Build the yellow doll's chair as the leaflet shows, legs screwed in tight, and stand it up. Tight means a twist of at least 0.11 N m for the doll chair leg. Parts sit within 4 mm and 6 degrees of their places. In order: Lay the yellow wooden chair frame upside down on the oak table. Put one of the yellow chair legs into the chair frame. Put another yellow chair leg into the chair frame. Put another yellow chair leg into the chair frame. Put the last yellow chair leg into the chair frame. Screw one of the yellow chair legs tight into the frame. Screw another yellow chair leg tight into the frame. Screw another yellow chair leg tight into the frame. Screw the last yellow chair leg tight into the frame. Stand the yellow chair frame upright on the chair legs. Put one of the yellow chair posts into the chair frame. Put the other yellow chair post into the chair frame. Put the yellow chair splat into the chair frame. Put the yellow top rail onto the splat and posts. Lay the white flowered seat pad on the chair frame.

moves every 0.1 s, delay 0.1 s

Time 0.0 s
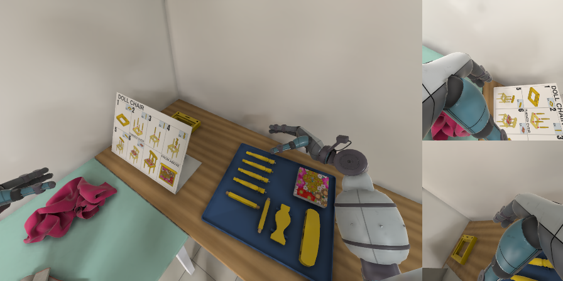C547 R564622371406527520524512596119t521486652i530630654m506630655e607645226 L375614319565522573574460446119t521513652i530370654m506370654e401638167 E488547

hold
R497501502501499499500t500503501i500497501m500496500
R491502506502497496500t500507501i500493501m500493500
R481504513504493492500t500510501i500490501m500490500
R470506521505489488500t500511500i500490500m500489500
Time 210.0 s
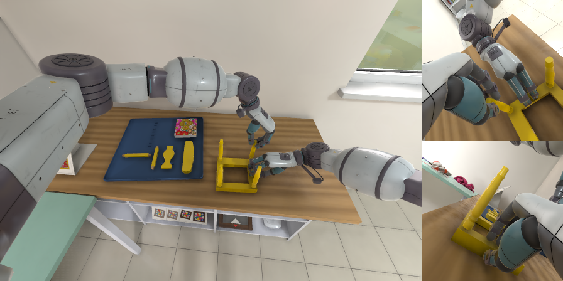C546 R551659358443582504418443504018t521539653i530577654m506577654e648579272 L545629376483599504403483518000t520449652i533425654m508435652e429548341 E506546

L502501499499547501500t503487495i499507498m500503498e536511503
L502501499498551501500
L501501498499554501500e545503502
L501501498499557502500
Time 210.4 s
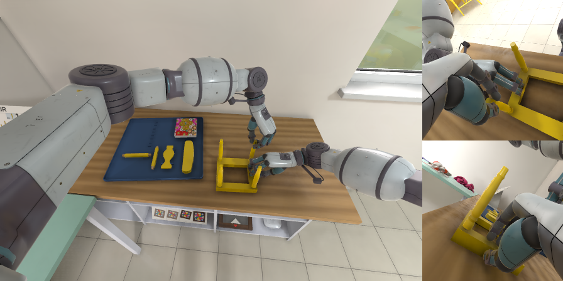C546 R551659358443582504418443504018t521539653i530577654m506577654e648579272 L546629377490599514435483574000t521449652i534426654m508435652e441553342 E506546

L500500498500560502500e546494499
L500500498500562502500
R500507500499500498500 L499499498500562502500e535487499
Rm501494498 L499499499499562502500
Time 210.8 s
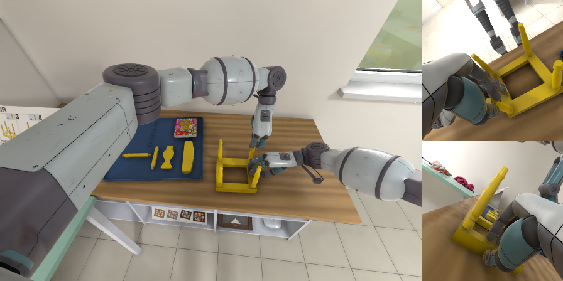C546 R551660358443582504418443504019t521539653i530577654m506578655e648579272 L546630377504598518512482598000t521450652i534427654m508436652e458552341 E506546

L499499499500561502500e519482500
L500498500500543502500t502489496i498504498m501500500
Rm500492497 L499499500500519502500t501499499i499501500m501494502
L499499500t500508501i499499501m501489503
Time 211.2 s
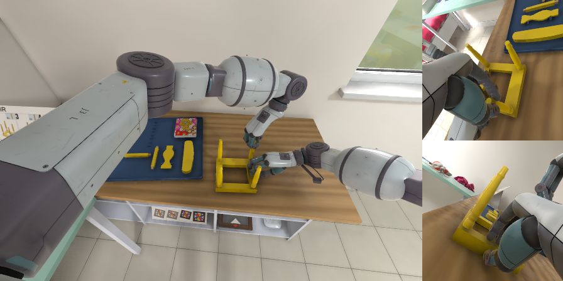C546 R551659358443582504418443504019t521539653i530577654m506579655e648579272 L547630376515598510578482559000t522450652i534426654m508436652e466546341 E506546

Lt499510501i500498501m501488503
Rm500491498 Lt499510501m501487503
L499500501t500505501m501491502
R501506500 Lt500501500m500497500
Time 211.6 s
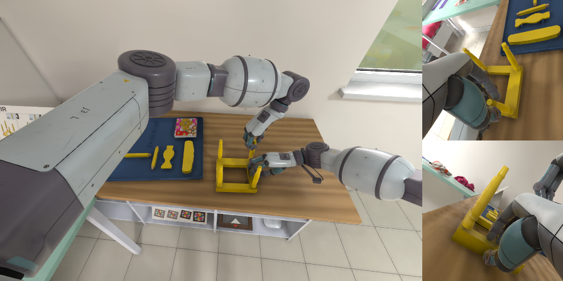C546 R551659358443582504418443504019t521539653i530577654m506578654e648579272 L547629376514599510581483557015t521459653i534424655m509424655e466545341 E506546

Lm500501500
L501501501
Rm500491498 L502501500m500502500
hold
